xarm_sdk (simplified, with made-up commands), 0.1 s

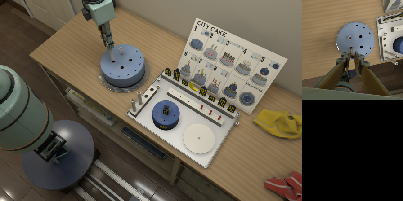R 489 -224 232, 0 -2 -100, -35 -94 2, 15. Base. Camera 18 -824 1044, 37 30 -88, 58 -81 -3
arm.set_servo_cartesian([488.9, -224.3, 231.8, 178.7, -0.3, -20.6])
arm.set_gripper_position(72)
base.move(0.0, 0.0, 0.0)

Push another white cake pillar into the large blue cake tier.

arm.set_servo_cartesian([489.7, -219.9, 224.2, 180.1, -0.2, -20.6])
arm.set_gripper_position(65)
base.move(0.1, 0.2, 0.0)
